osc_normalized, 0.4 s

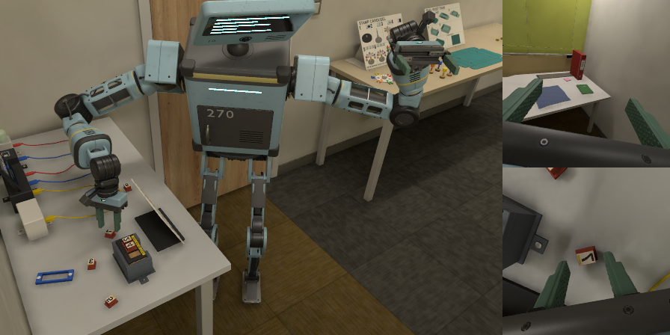R 441 -369 42, 17 -3 -98, -22 -98 -1, 46. L 393 499 613, 99 8 -7, 7 -100 -5, 110. Camera 1394 81 994, -81 -1 -58, -5 100 5

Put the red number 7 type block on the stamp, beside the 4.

[0.020, -0.006, -0.114, -0.001, 0.002, 0.003, 0.17, 0.000, 0.000, 0.000, 0.000, 0.000, 0.000, -1.00]
